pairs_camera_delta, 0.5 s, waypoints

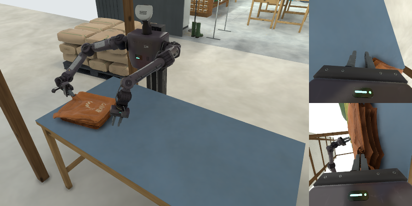R -620 -54 1652, 70 56 -45, -14 72 68, 3. L -239 129 1334, -32 81 49, -93 -18 -32, 25. Base. Camera 962, -1 -82 -57

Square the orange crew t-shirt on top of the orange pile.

R: position x=-1 y=+2 z=-3 rotation rx=-0.3 ry=-0.4 rz=-0.3 grip=+17 | L: position x=+0 y=+0 z=+0 rotation rx=+0.0 ry=+0.0 rz=+0.1 | base forward=+0 left=+0 turn_left=+0.0
